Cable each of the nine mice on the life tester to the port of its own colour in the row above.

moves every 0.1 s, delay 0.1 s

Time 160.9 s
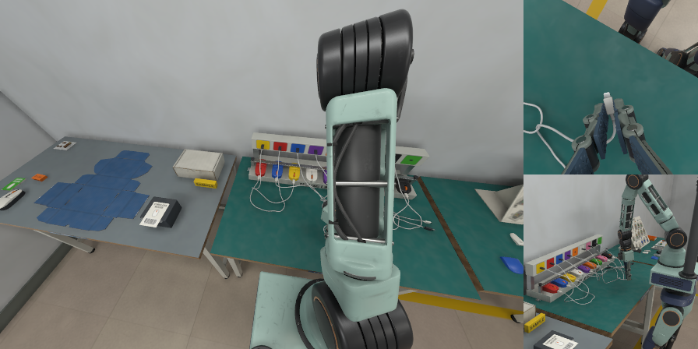C549 R567668319512598487427500432011e527519309

R487495519501467501500
R487494518500467501500
R487494520500467500500
R488495522500466500500
R490495523500467500500
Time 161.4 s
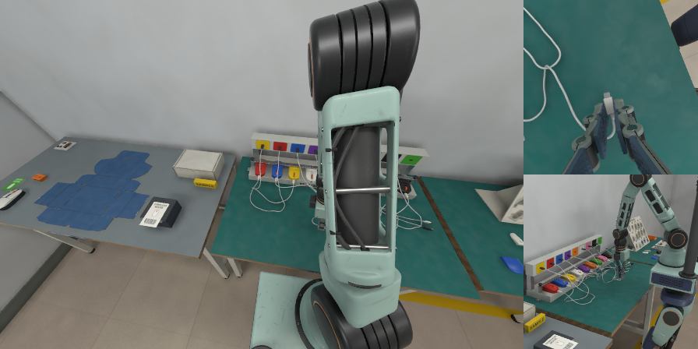C549 R560665330517598497482500402011e525516305

R493495526501467500500
R495495528501467501500
R499496530500467501500
R502496532500467500500
R502496534501467500500
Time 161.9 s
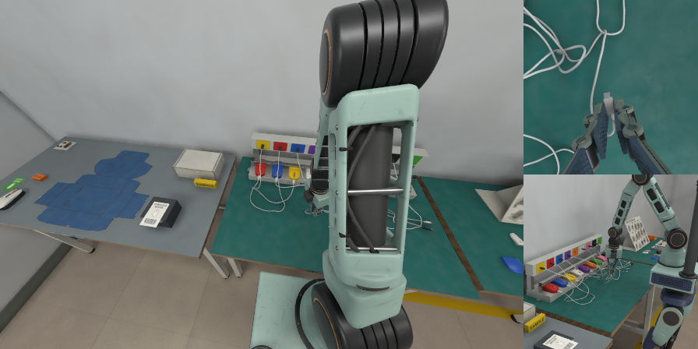C549 R557663345515599507544500410011e531515305

R503495535501466501500
R503496534501466501500
R503496535501467500500
R503497535501469500500
R505499536501471501500
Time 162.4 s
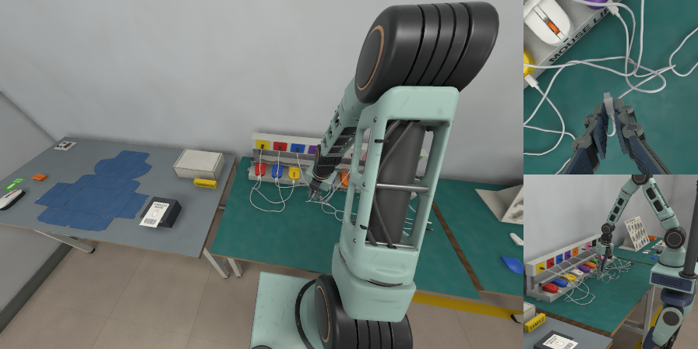C549 R559660364508598515589500454011e546518308

R508503537501479501500
R510508538501486500500
R507514530500492500500
R505518520501496500500
R503521510501498500500
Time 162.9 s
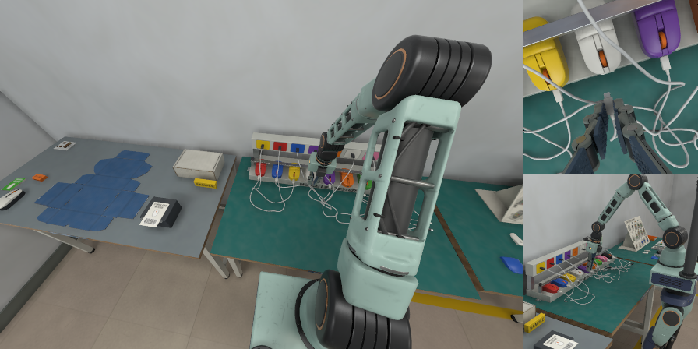C549 R563665382503599516598500482011e556528317

R501523504
R500520501
R500515500
R500508499
R500503499
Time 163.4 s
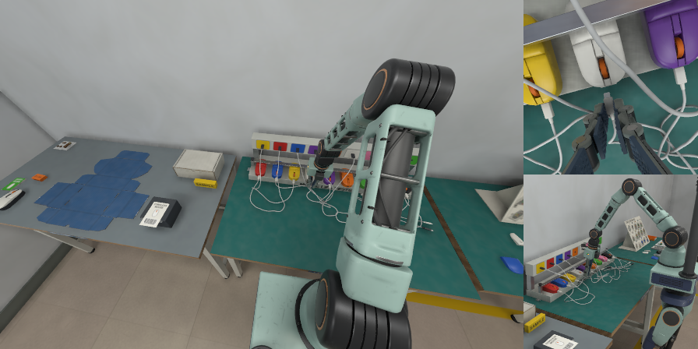C549 R563675384502598517599501484011e557534323

hold
hold
hold
hold
hold
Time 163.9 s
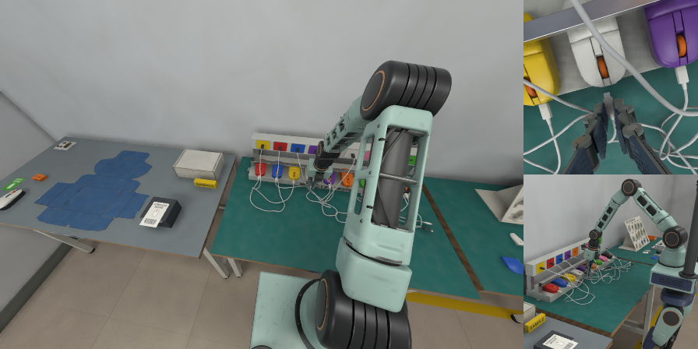C549 R563675384502598517599500484011e557534323

hold
hold
hold
hold
hold
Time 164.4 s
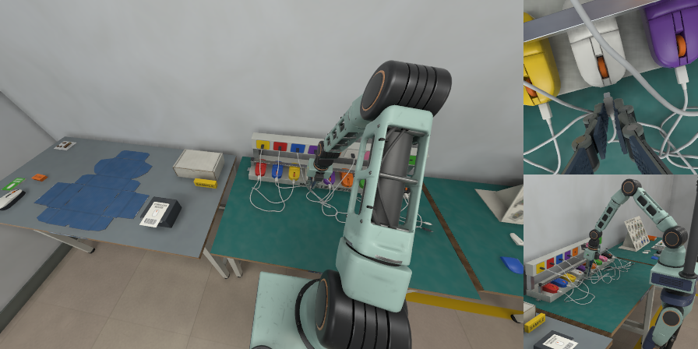C549 R563675384502598517599500484011e557534323

hold
hold
hold
hold
hold
